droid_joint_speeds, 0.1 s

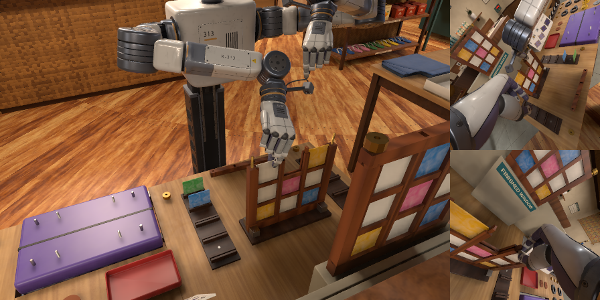R joints 105 17 -105 93 55 -88 81, 630 -72 242, 12 -31 -95, 98 -12 16, 0, tips 15 37 124, 17 56 126, 6 45 63, -10 43 56, -22 42 51. L joints 100 59 -71 128 93 -77 32, 429 146 348, 0 0 -100, -77 64 0, 3, tips 15 -34 124, 16 -60 125, 7 -44 74, -10 -40 66, -21 -39 59. Torso joints 713. Base. Camera 1135 -393 719, -74 29 -60, 38 92 -3

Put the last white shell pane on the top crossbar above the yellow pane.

[0.00, 0.00, 0.00, 0.00, 0.00, 0.00, 0.00, 0.95, 0.000, 0.000, 0.000, 0.000, 0.000, 0.000, 0.000, 0.008, 0.018, 0.000, -0.002, 0.018, 0.001, -0.002, 0.022, 0.00, 0.00, 0.00, 0.00, 0.00, 0.00, 0.00, 0.97, 0.000, 0.000, 0.000, 0.000, 0.000, 0.000, 0.000, 0.000, 0.000, 0.000, 0.000, 0.000, 0.000, 0.000, 0.000, 0.000, 0.000, 0.000, 0.00]
